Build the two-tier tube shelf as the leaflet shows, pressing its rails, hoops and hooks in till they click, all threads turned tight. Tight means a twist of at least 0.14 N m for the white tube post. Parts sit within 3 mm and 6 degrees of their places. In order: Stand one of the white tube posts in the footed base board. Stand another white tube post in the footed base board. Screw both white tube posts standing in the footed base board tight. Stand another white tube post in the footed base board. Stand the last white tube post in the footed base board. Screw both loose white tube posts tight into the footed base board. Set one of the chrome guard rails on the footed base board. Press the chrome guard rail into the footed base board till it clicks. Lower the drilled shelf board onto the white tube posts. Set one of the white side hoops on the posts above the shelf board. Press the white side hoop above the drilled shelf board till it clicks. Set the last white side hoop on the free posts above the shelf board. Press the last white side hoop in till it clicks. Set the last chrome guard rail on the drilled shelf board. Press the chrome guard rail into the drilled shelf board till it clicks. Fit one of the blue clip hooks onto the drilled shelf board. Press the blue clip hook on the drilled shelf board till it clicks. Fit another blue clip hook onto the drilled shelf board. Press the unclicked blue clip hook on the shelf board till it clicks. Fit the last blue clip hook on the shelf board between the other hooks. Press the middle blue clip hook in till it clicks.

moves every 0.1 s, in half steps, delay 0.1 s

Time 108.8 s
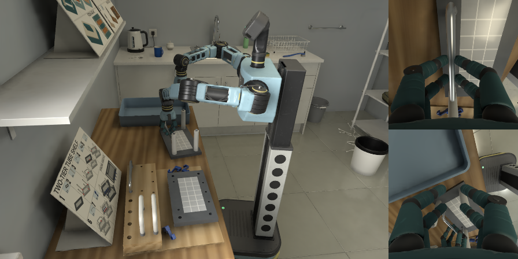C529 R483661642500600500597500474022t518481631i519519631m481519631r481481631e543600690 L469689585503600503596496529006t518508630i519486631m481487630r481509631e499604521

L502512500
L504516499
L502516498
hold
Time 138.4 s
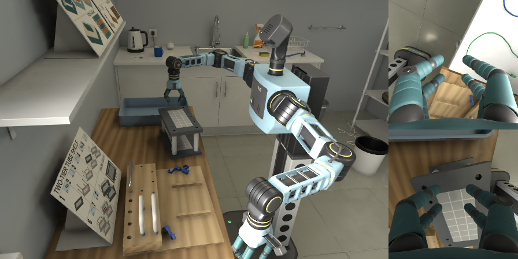C529 R475657618500600500599500511039t518472631i519528631m481527631r481472631e539606660 L543665375499600501414500449029t519522631i519477631m481477631r481523631e606615420

B516477458
B520468443
L496494510 B524462434
B525460430
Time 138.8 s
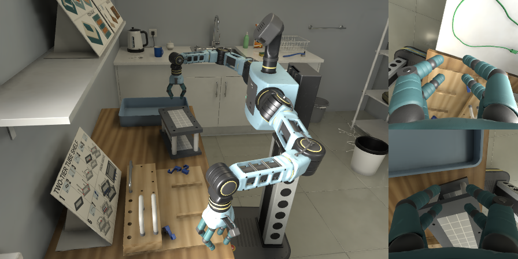C529 R478657647500600500600500497039t518472631i519528631m481527631r481472631e548606679 L509665397499600500408500462029t519522631i519477631m481477631r481523631e579615431

B525462431
B522466438
B518472450
B512481466
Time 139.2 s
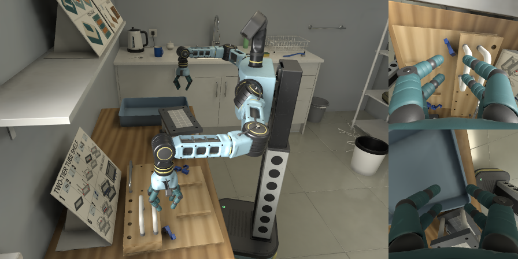C529 R487658681500600499598500479039t518472631i519528631m481527631r481472631e562606700 L474665430500600500402500479029t519522631i519477631m481477631r481523631e548615451

B506492484
hold
hold
hold
